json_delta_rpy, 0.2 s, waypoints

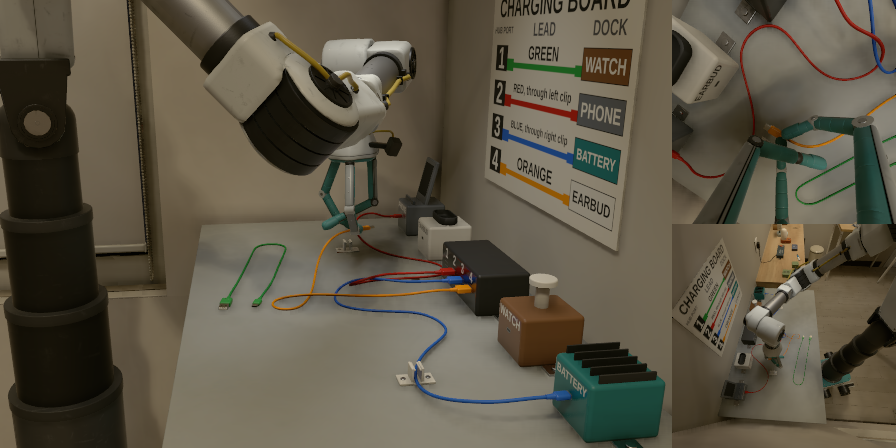R 469 -54 31, 6 0 -100, -99 8 -6, 31, tips 0 53 155, 8 -1 167, -4 -2 168. Base. Camera -8 -1017 362, 40 88 -27, 91 -41 0

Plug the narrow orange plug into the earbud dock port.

{"arm": {"position": {"x": 42.6, "y": 0.9, "z": -18.0}, "rotation": {"roll": 0.0, "pitch": 0.1, "yaw": -8.8}, "grip": 0.19, "thumb": {"thumb_x": 0.0, "thumb_y": -0.5, "thumb_z": 0.5}, "index": {"index_x": -14.1, "index_y": -0.9, "index_z": -8.1}, "middle": {"middle_x": 13.1, "middle_y": -0.8, "middle_z": -5.7}}, "base": {"forward": -0.2, "left": 0.1, "turn_left": 0.0}}
